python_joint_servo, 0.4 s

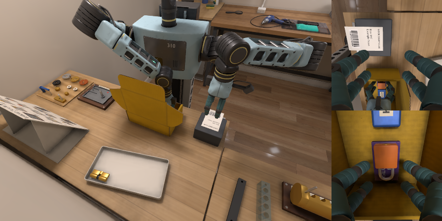R joints 127 -6 -119 117 -64 48 109, 267 56 56, 0 0 -100, -99 10 0, 47, tips 19 -32 130, 19 31 131, -19 31 131, -19 -31 131. L joints 136 79 -109 135 -65 103 51, 314 268 224, 0 0 -100, 99 -10 0, 51, tips 19 34 131, 19 -34 131, -19 -34 131, -19 34 131. Torso joints 680. Base. Camera 738 248 647, -62 -25 -74, -35 94 -3
right.servo_j([2.217, -0.111, -2.072, 2.040, -1.109, 0.841, 1.905])
right.gripper.move(0.047)
right.move_thumb(0.019, -0.032, 0.130)
right.move_index(0.019, 0.031, 0.131)
right.move_middle(-0.019, 0.031, 0.131)
right.move_ring(-0.019, -0.031, 0.131)
left.servo_j([2.377, 1.380, -1.904, 2.357, -1.136, 1.790, 0.898])
left.gripper.move(0.051)
left.move_thumb(0.019, 0.034, 0.131)
left.move_index(0.019, -0.034, 0.131)
left.move_middle(-0.019, -0.034, 0.131)
left.move_ring(-0.019, 0.034, 0.131)
torso.move(0.680)
base.move(0.000, 0.000, 0.000)

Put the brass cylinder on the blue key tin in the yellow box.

right.servo_j([2.346, 0.090, -1.864, 2.077, -0.915, 1.085, 1.805])
right.move_index(0.019, 0.032, 0.131)
left.gripper.move(0.052)
